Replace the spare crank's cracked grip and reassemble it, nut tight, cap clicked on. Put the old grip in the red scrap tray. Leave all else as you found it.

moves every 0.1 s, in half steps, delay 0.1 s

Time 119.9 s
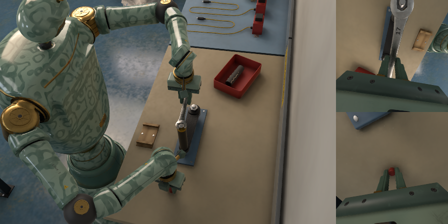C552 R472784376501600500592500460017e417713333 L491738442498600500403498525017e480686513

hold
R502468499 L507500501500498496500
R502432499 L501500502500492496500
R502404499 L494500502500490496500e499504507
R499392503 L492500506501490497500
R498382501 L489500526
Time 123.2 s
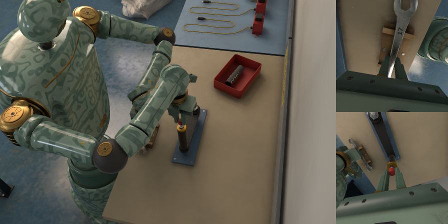C552 R486730414501600500592500460017e442684358 L449783446500600500403500526016e473717513

R499508498
R499516498
R500522500
R500520500
R498518501
R500524500
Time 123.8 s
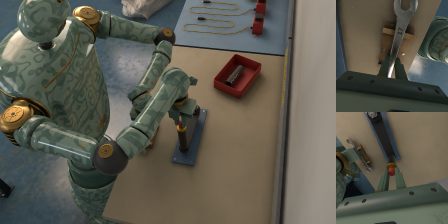C552 R486733413501600500592499460017e442686357 L449783446500600500403500526016e473717513

R500526500
hold
hold
R500518500
R500510500
R500502500
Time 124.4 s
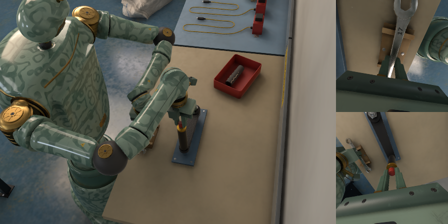C552 R486733413501600500592499460017e442686357 L448783446500600500403500526016e473717513

R500496500
R500494500
hold
hold
R500494500500500500527 L500500500500500500521
hold
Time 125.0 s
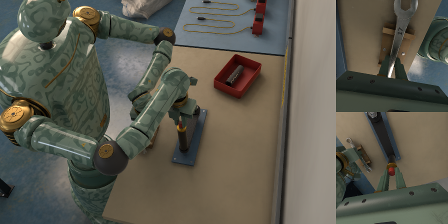C552 R486733413500600500592500460017e442686357 L449783446500600500403500526016e473717513

R498496501
L498500501
R497482499 L501478502e503492503
R496448495 L504440505
R486430477500500500510 L518414517500500500510
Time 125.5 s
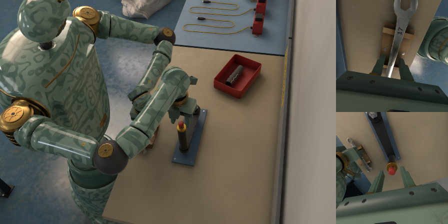C552 R486731413500600500592500460044e442685357 L449781446500600500403500526037e473717513

R468436448 L534408536
R455454423500500500510 L550412549500500500508
R451466412 L557414554
R453474418499500503506 L558416556501500502509
R458480431 L558416556e485446569
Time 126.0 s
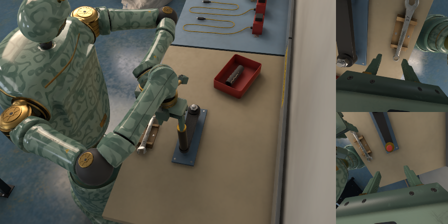C552 R478717399501600500591499460064e434676344 L459759455501600500403501526055e477699525

R470486454 L554422553500500500505
R486494477500500500500 L547434546
L533454532
L515478515
hold
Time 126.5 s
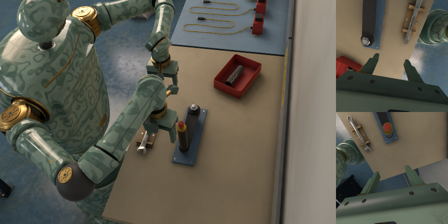C552 R472714389500600500591500460070e426674336 L472741467501600500403501526069e472687540

L500500500
hold
hold
hold
hold
